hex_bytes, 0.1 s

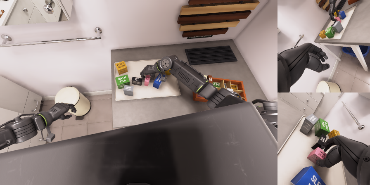R 57 662 392, 0 100 -1, -96 0 27, 36, tips 12 15 105, 20 64 105, 6 64 105, -8 34 55, -18 33 50. L -332 589 148, 4 99 9, -44 10 -89, 12, tips 13 -26 105, 20 -52 105, 6 -51 105, -9 -34 56, -18 -33 50. Base. Head -12 66. Camera 729, 0 91 41, 100 0 0

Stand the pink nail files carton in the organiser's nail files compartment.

8008008008008008009597FF8218008007E08008007E4800800800800800800800800800800800800800D98800800800800800800800800800800800800800800800800800800800800
